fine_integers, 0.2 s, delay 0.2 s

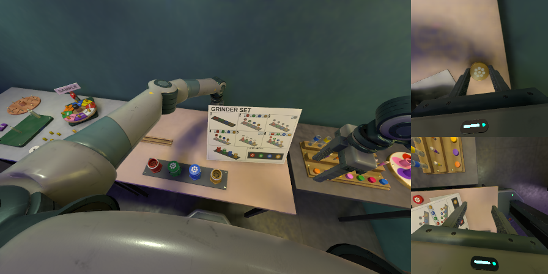R 383 -352 1051, 0 0 -100, -98 21 0, 74. L 756 60 826, 0 0 -100, 99 -14 0, 54. Base. Head 10 55. Camera 128 10 1517, 56 10 -82, 17 -98 0
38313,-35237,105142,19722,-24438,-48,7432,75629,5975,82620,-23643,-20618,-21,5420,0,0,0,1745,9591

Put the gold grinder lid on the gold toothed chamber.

38286,-35207,105165,19716,-24430,-16,7432,74626,13084,85888,-24040,-20228,-3,4429,-2,-9,-3,1747,9591
